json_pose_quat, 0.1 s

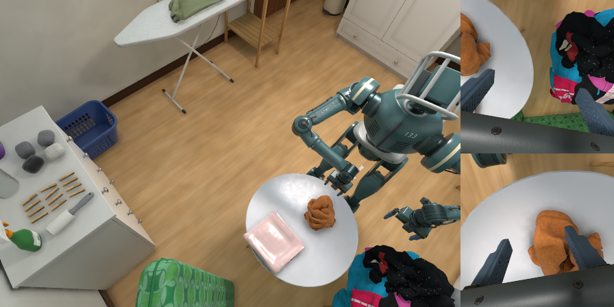R 341 -11 827, 0 0 -100, 0 100 0, 72. L 383 281 1016, 0 0 -100, 0 100 0, 110. Base. Camera 1094 -39 2134, -34 -33 -88, -73 68 2
{"right": {"position": [0.341, -0.011, 0.827], "rotation": [0.002, 0.001, 1.000, 0.002], "gripper": 0.072}, "left": {"position": [0.383, 0.281, 1.016], "rotation": [0.000, 0.000, 1.000, 0.000], "gripper": 0.110}, "base": [0.000, 0.000, 0.000]}

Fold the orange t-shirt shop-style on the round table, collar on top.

{"right": {"position": [0.339, -0.010, 0.822], "rotation": [0.002, 0.001, 1.000, 0.003]}}
